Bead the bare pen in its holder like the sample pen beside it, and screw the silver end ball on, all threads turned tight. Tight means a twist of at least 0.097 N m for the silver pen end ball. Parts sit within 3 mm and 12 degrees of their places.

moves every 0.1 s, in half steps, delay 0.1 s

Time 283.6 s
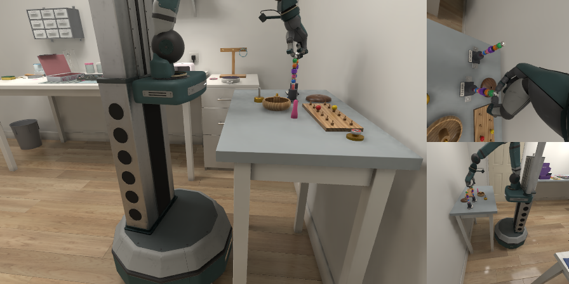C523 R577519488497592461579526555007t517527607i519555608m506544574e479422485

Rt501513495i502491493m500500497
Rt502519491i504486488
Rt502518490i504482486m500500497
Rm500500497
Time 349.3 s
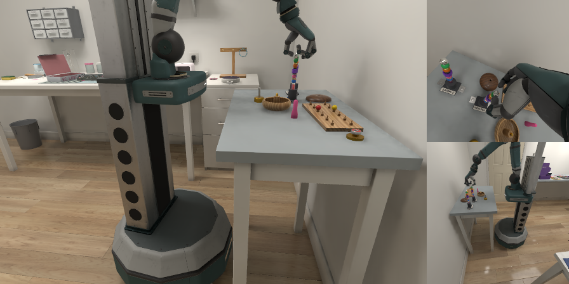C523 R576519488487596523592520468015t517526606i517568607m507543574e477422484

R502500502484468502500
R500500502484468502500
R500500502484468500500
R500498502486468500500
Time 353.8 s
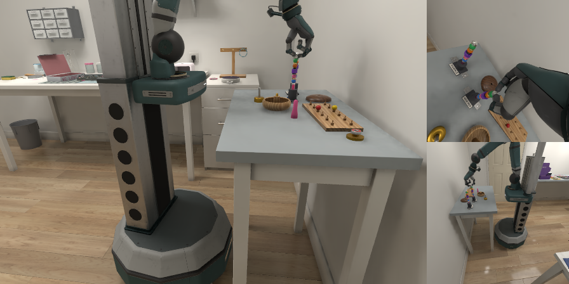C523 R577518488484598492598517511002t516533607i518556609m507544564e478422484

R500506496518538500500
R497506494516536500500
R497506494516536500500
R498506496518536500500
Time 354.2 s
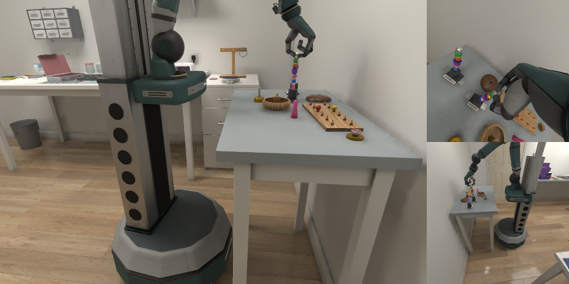C523 R576518488484598509598518487002t515533607i518556609m507545563e478422484

R500506496512528501500
hold
R500506498502504500500
hold
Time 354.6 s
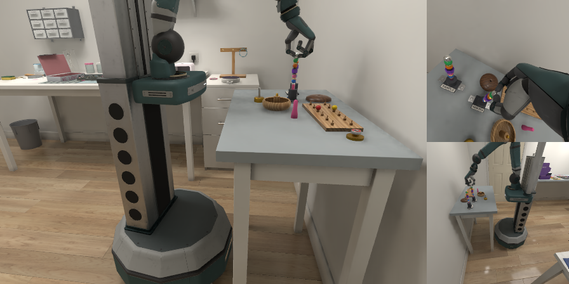C523 R577518488486597521594519471002t515533607i518555609m507545563e477422484

R500500500500500500500
hold
hold
hold
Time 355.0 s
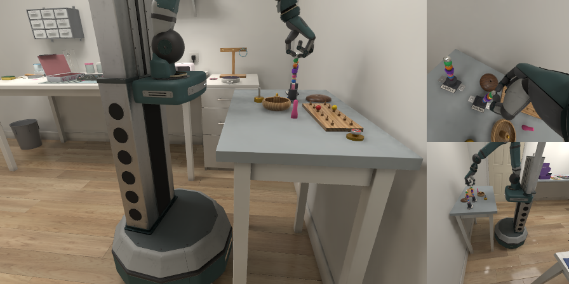C523 R577518488487597521594519471002t516533607i518555609m507545563e477422484

hold
R500500500
hold
hold
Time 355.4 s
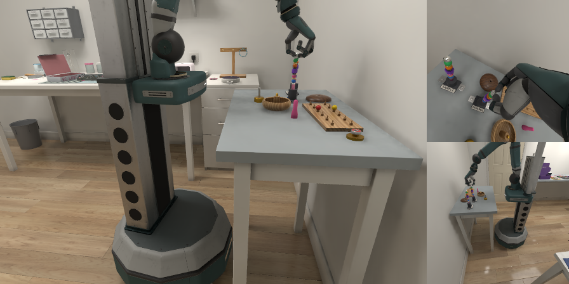C523 R577518488487597521594519471002t517533608i519555608m507545563e477422484

hold
Rt502511494i503488493
Rt501503499i501497499
Rt500498500i500501500
Rt500495501i500504500
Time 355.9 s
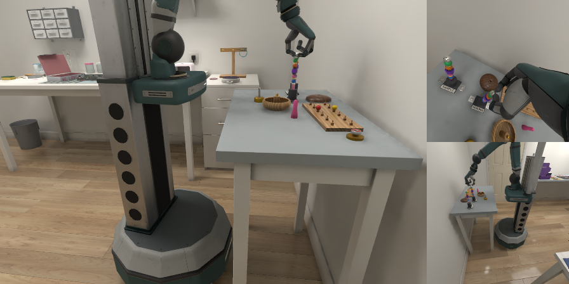C523 R577518488487597521594519471002t517532608i519554608m507545563e477422484

Rt500493500i499510500m500500501
Rt500491499i498513499m500499505
Rt500498498i498509500m500500506
Ri499504500m500500506
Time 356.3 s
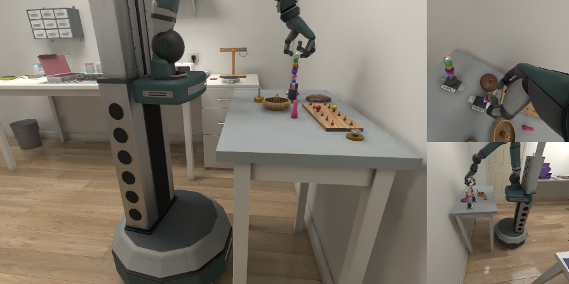C523 R577518488487597521594519471015t517524608i518565607m507544566e477422484

R500500500498496500500t500503499m499500506
R500502500492486501500
R500504500488476501500m500500503
R500504502486470500500
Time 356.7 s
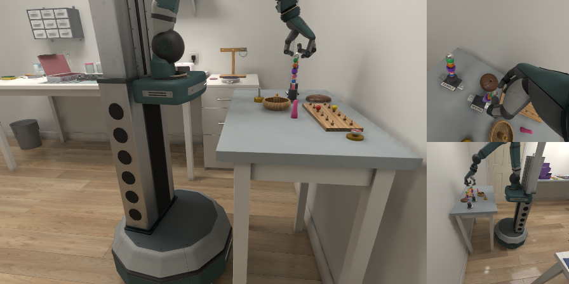C523 R576519488485597516595519477014t517526606i517567608m506544573e477422484

R500502502486468500500m500500501
R500500502486468500500
R500500502486470502500
R500500504486470502500
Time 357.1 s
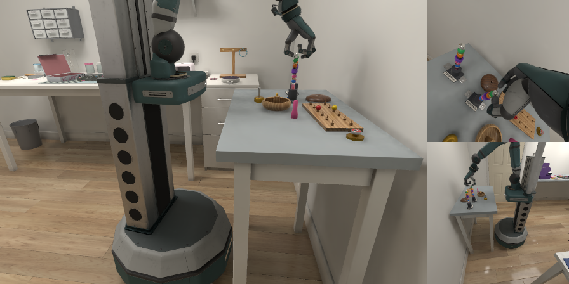C523 R576519488483599502598517497013t517527606i517567608m506544574e478422484

R500500504486468500500
R500498504486468500500
R500498502486468500500
R500500502486468500500
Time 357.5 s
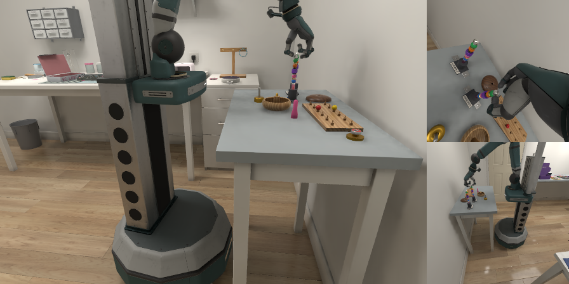C523 R577519488484598487597518518013t517527606i517567608m506544574e479422484

R500500504486470500500
R500500504486470500500
R500500502486470500500
R498502502486468500500
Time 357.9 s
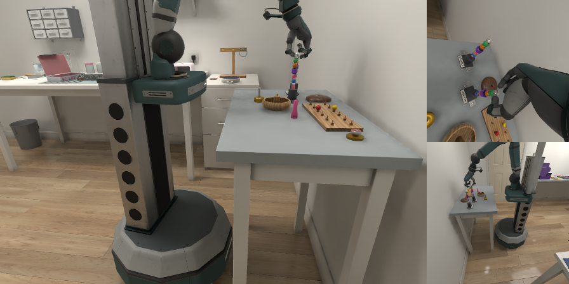C523 R577519488489596473590521538013t517527606i517567608m506544574e479422485

R498500502488472499500
R500500502492484499500
hold
hold
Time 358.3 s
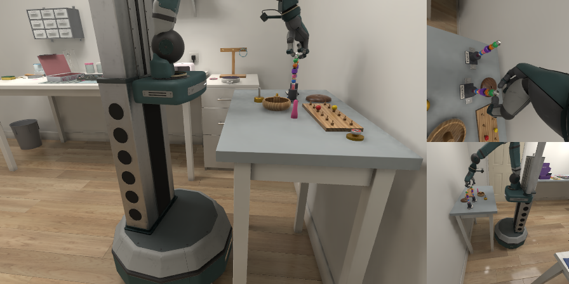C523 R577519488494593465583524550013t517527606i517567608m506544574e479422485

Rt500502500i500498500
Rt501505500i501495500
R498500500
Ri501495500
Ri500495500
Rt500501500i500495500
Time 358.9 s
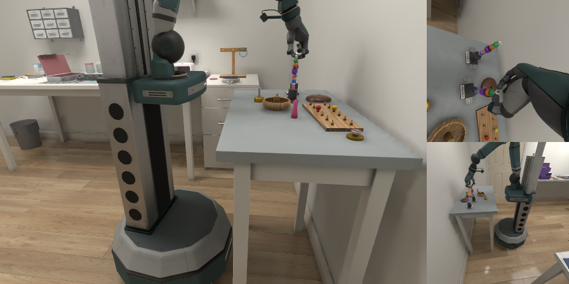C523 R577519488494594465583524550007t518531606i518562608m506544574e479422485

Rt500497500i501495500
Ri501495500
Ri501495500
Ri500495500
